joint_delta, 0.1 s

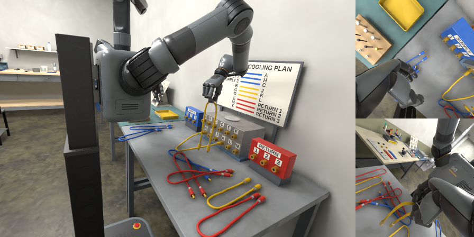R joints 125 47 -128 88 -29 102 20, 427 -110 1117, -9 -1 -100, -95 -29 9, 0, tips 17 36 108, 24 53 109, 6 45 64, -14 42 56. L joints 84 125 -104 113 -54 73 -103, 369 342 1054, -8 -86 -50, -6 -49 87, 47, tips 17 -15 124, 26 -79 125, 6 -79 125, -13 -41 66. Torso joints 685. Base. Camera -91 -737 1279, 46 83 -30, 88 -46 8

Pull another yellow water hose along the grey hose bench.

R484534480505527497543501t504521488i498481485m500500500r500500500 L500500500501499500501501t500500500i500500500m500500500r500499500 B500500500
